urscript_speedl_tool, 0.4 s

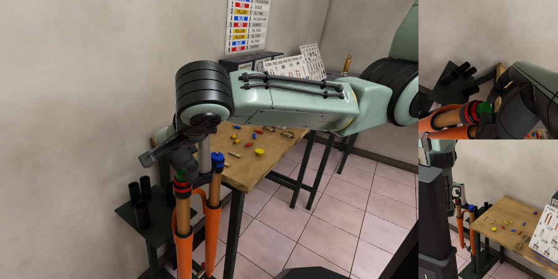R -48 313 413, 20 97 17, -59 -2 81, 10, tips 23 34 130, 24 74 132, 8 54 76, -14 52 68. Base. Camera 622, 2 48 88, 100 -3 0

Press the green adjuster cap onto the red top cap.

speedl(in_tool([-0.001, 0.000, -0.001, 0.00, 0.00, 0.00]), a=5)
rq_move(224)
set_thumb([-0.001, -0.021, 0.005])
set_index([-0.003, 0.023, 0.006])
set_middle([0.000, -0.001, 0.005])
set_ring([0.000, -0.003, 0.005])
set_base([0.000, 0.000, 0.000])
